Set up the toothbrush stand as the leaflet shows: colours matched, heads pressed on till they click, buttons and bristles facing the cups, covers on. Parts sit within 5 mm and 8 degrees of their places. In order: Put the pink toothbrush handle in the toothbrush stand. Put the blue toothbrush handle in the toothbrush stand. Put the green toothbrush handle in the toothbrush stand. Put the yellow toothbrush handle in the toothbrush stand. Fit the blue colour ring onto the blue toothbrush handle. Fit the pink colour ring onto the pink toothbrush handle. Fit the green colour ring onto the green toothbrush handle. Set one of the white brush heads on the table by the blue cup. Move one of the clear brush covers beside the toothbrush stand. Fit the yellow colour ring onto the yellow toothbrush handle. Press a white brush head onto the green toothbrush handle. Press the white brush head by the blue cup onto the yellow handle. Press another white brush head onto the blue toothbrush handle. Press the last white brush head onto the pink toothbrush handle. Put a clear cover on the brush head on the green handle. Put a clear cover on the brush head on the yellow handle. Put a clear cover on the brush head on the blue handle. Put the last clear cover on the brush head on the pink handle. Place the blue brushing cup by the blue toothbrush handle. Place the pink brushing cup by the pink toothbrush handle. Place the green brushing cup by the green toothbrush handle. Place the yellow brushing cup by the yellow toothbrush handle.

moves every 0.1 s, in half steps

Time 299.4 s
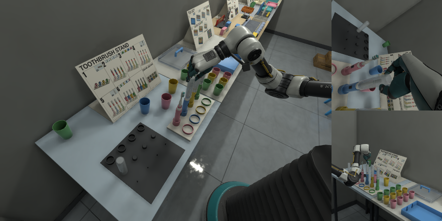C549 R534600383472594520413484454014t515526624i515566625m507545563r490542556l478542551e634601383

R500510497
R502510499
R502510499
R503510498
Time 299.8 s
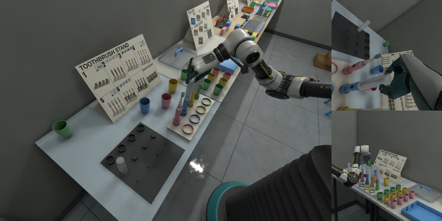C549 R534602383472594520413484454014t515526624i515566625m507545563r490542556l478542551e635602382

R502508496
R502508496
hold
hold
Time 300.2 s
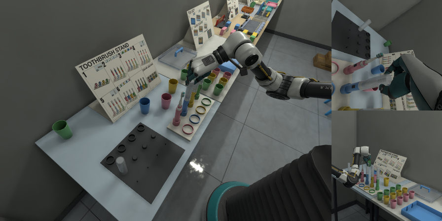C549 R534604383472594520413484454015t515526625i515566625m507545563r490542556l478542551e636602382

hold
Rt501509498i501492498
Rt500503500i500498500
Rt500499500i500501500
Rt500497500i500503500
Rt500495500i500506500m500500501
Rt500493500i500508500m500499505r500498503l501498503
Rt500496500i500505500m500498507r500498506l501498505
